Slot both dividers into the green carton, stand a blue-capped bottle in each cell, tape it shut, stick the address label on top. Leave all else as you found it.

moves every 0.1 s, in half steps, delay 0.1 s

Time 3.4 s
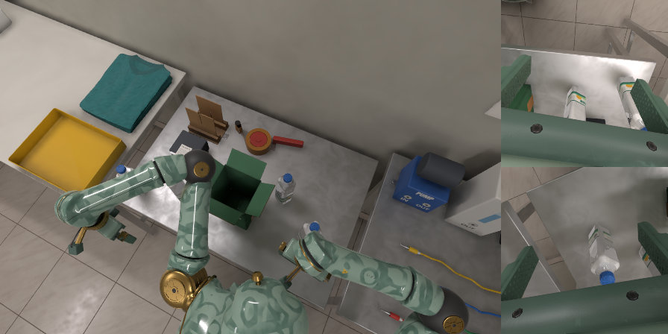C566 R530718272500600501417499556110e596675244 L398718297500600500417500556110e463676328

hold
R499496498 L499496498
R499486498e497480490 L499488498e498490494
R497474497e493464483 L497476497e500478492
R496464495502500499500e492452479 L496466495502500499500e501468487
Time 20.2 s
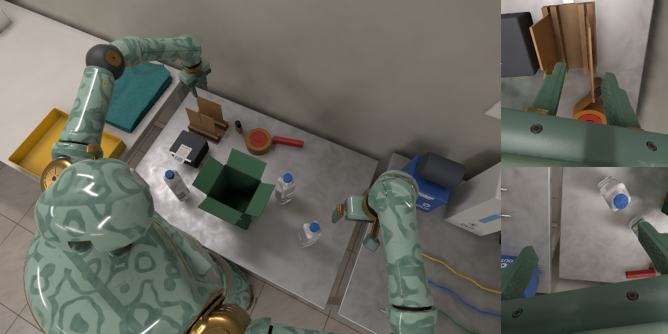C566 R565691295500600500401500512110e561652224 L445738437500600500566500575040e404648389

L494512500500466500500
L496504499500482500500
hold
hold
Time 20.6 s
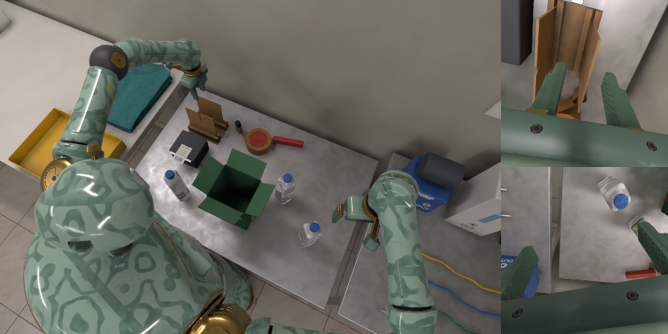C566 R565691295500600500401500512110e561652224 L444742437501600500543500590040e406648389

hold
hold
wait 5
Re501500502 L472466481501516502500e452470501
L446432461500532500500e398444498
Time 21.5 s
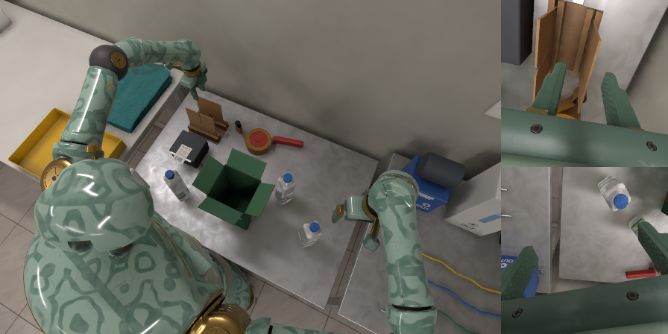C566 R565691295500600500401500512110e561652224 L444742437501600500543500590040e406648389

L433414452501540498500e373446492
L430416451502540499500e379460484
L433418452500540500500
L435418452498540501500
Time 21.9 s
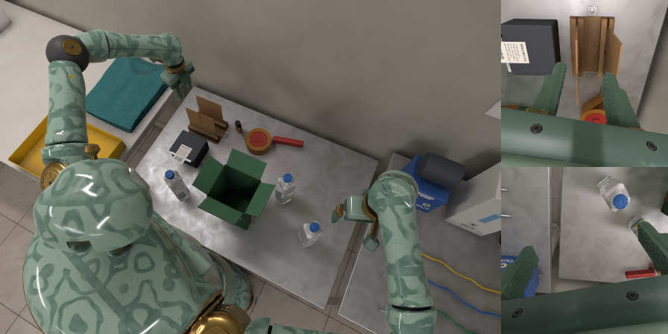C566 R565691295500600500401500512110e561652224 L430724427501600501568499574040e377636385

L432418450499540502500
L428416452501540502500
L428418452501540502500
L430418451499540502500
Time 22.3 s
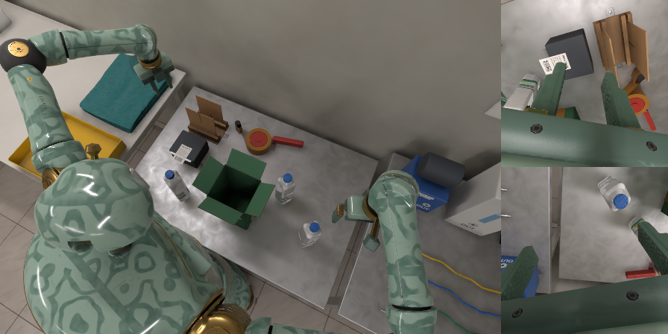C566 R565691295500600500401500512110e561652224 L418709418501600501584499554040e360633378

L432418450499540502500e423518455
L432420450499540502500e429522453
L432426450499542502500e441510452
L431432453499542502500e451484443
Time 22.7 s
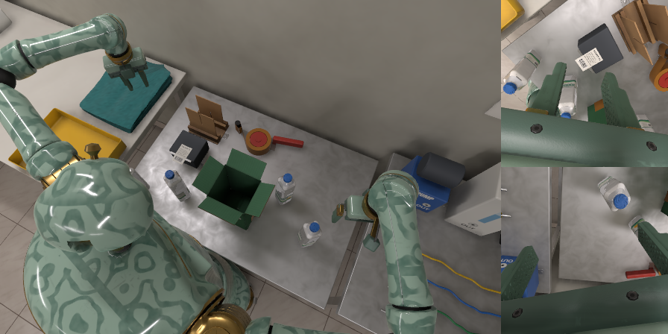C566 R565691295500600500401500512110e561652224 L404692407501600501596499528040e343638368

L426450452497550503500e451468429
L418474450497560503500e449480423
L421516462499566502500e448514434
L433558475498568501500e455538450
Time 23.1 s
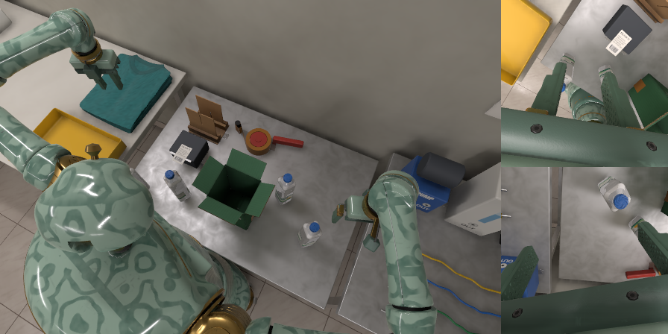C566 R565691295500600500401500512110e561652224 L390682397500600501600500491040e332635354

L447590488498564501500
L459604495498556501500
L468608498499550502500
L474608503501546502500
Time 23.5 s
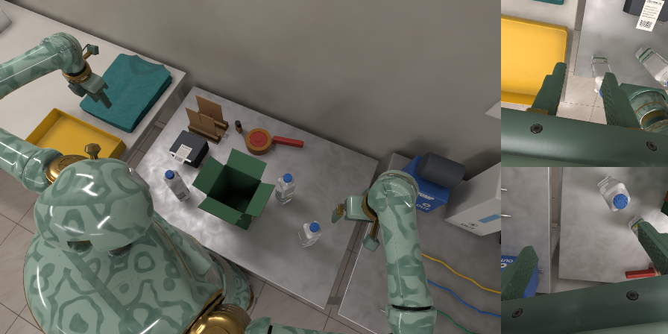C566 R565691295500600500401500512110e561652224 L377702393500600500583499444040e323646345

L491606513500532500500
L513604523
L541590536500488500500
L566568544502462499500
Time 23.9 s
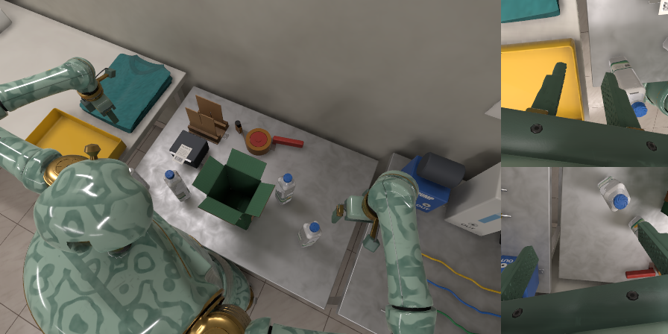C566 R565691295500600500401500512110e561652224 L376722396500600499571500429040e324651349

L584544549502444499500
L591528551502434499500
L593518551500428500500
L593514549500426500500
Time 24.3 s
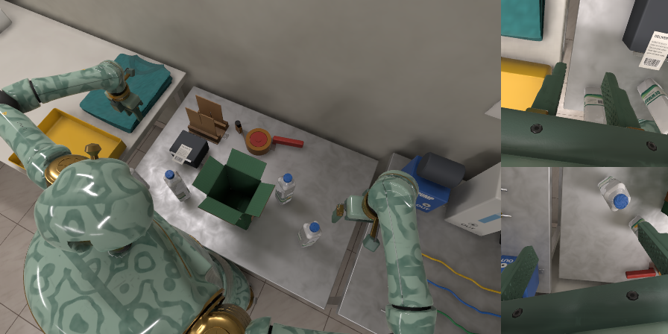C566 R565691295500600500401500512110e561652224 L394734408500600499593500464040e339663369

L593512549502428499500
L593512551502428499500e583538553
L595510550500428500500e591526551
L595510548500428500500e593524544
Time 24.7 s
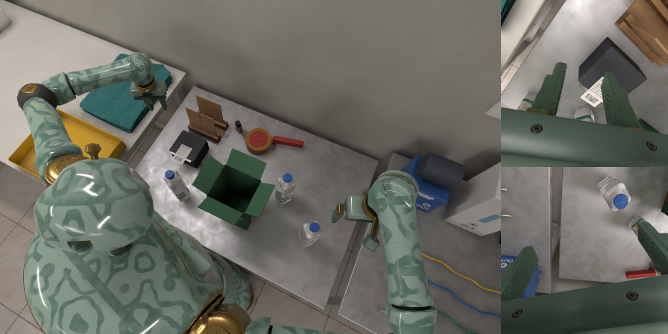C566 R565691295500600500401500512110e561652224 L414737419500600499599500515040e356671381

L595512548500426500500
L593514549500426500500
L590512546502430499500
L585510543502434499500
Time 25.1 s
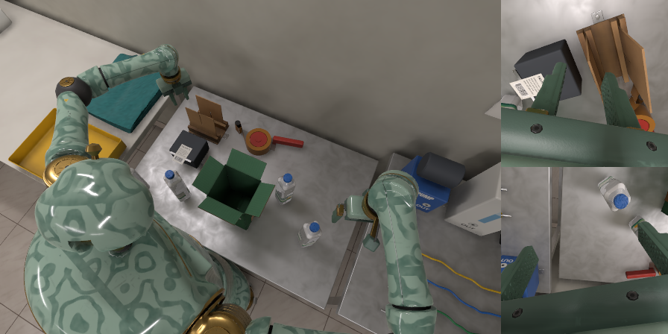C566 R565691295500600500401500512110e561652224 L433740430500600499578501562040e377676388

L567506533500440500500
L548502522500446500500
L526500511501464498500
hold
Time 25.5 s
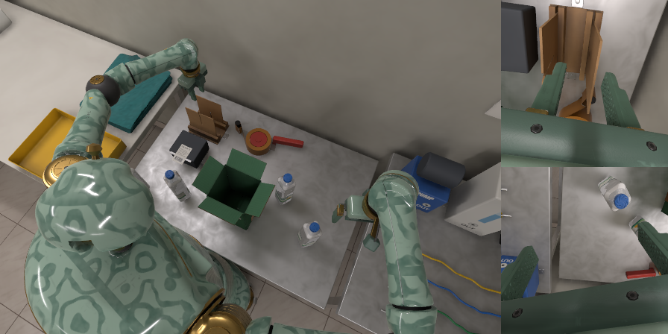C566 R565691295500600500401500512110e561652224 L445741436499600499550501587040e390677390

hold
L498498499500500500500
hold
L502500499500500500495
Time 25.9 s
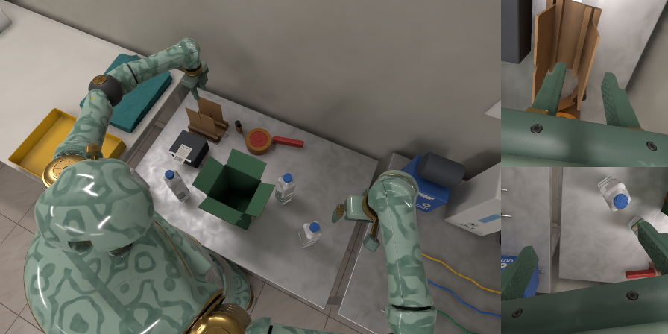C566 R565691295500600500401500512110e561652224 L446741436500600500544500590040e391677390

L518524497
L537554492500500500495
L535564490
L519556495500500500495
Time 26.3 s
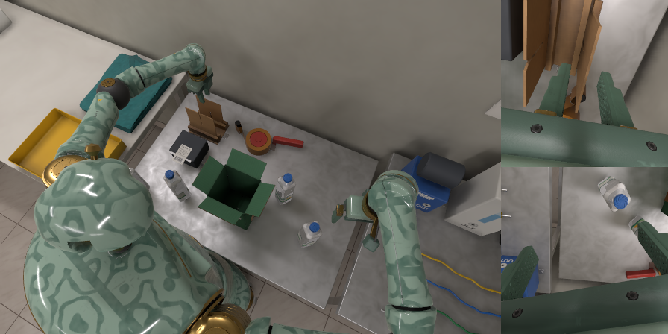C566 R565691295500600500401500512110e561652224 L451751435500600500544500590031e397681389

L504534499
L499514498502500499496
hold
L500498500500500500495
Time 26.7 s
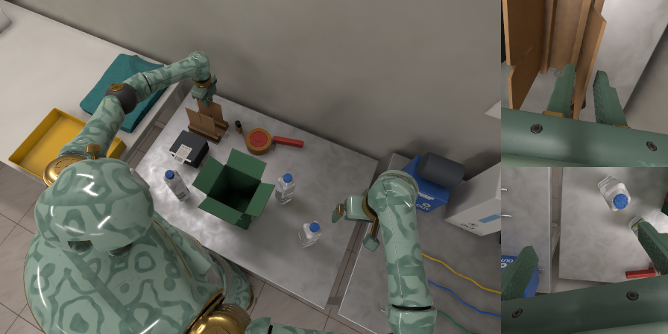C566 R565691295500600500401500512110e561652224 L452755435500600500544500590022e399684388

L498498501
L500498500500500500495
hold
L499498498500500500497
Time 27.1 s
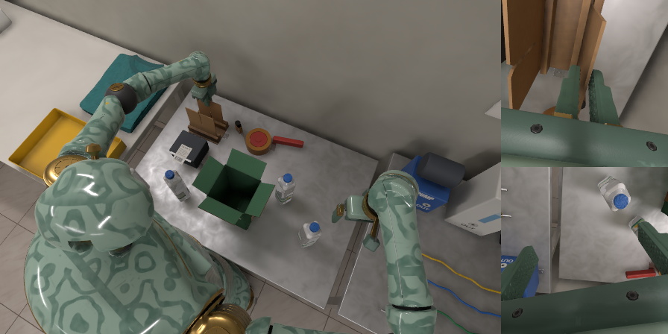C566 R565691295500600500401500512110e561652224 L452755435500600500544500590012e399684388

hold
L498500501500500500497
hold
hold
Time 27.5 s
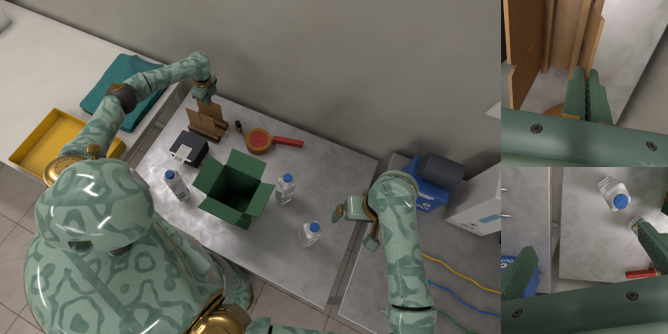C566 R565691295500600500401500512110e561652224 L452755435500600500544500590002e399684388

L500500500
L500500500500500500497
hold
hold
L500460500502500499505
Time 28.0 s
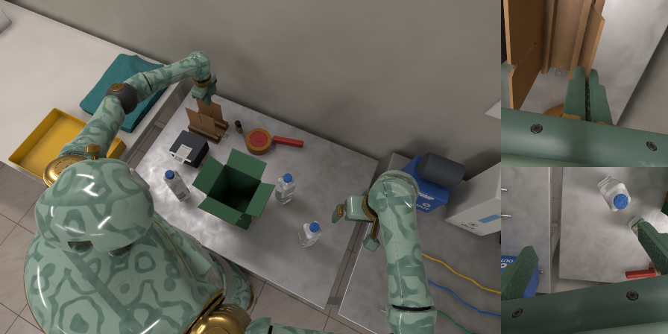C566 R565691295500600500401500512110e561652224 L452755435500600499544501590002e400684388

L500422500502498499500
L498400501500484500500e479448512
L500400500500468500500e484446511
L500400500500452500500
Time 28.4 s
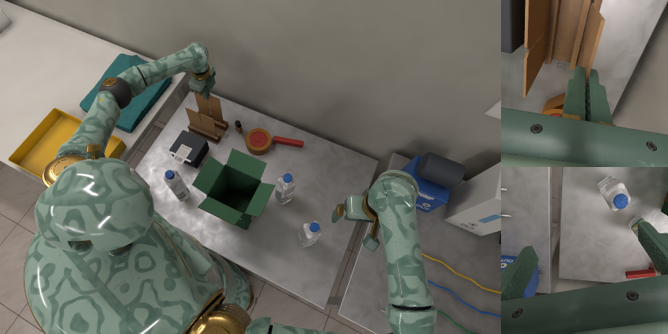C566 R565691295500600500401500512110e561652224 L452739435500600500537500593002e395674390

L498402499498442501500
L498402499498436501500
L498406499498436501500
L495422491499436502500
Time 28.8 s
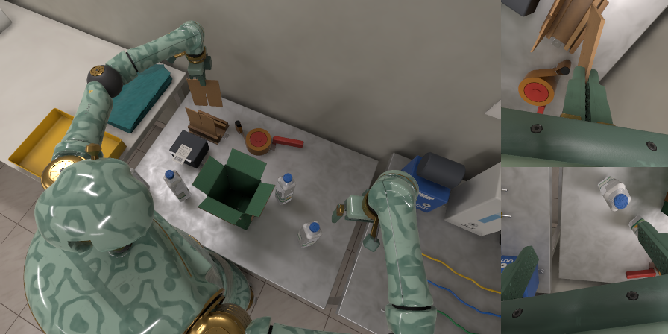C566 R565691295500600500401500512110e561652224 L452719435501600500495500600002e394664391

L491442484499436502500
L484464473500436500500
L480482466500436500500
L477496461498436501500
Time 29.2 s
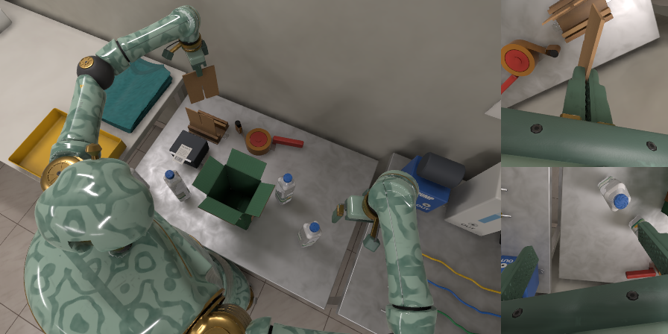C566 R565691295500600500401500512110e561652224 L450708431500600501450499587002e388658391

L478502458498434501500
L477504456498434501500
L478504458498440501500
L485502475498462501500
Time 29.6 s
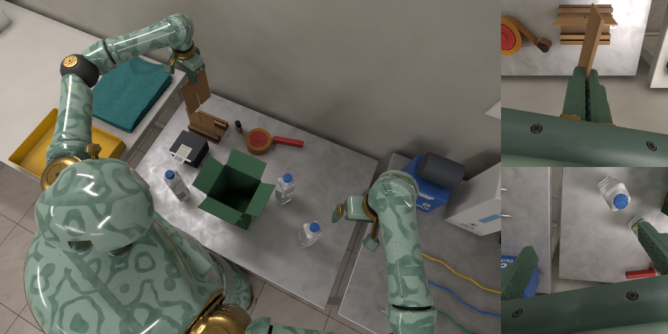C566 R565691295500600500401500512110e561652224 L445709422500600501416500554002e379656390

hold
hold
hold
L499498498
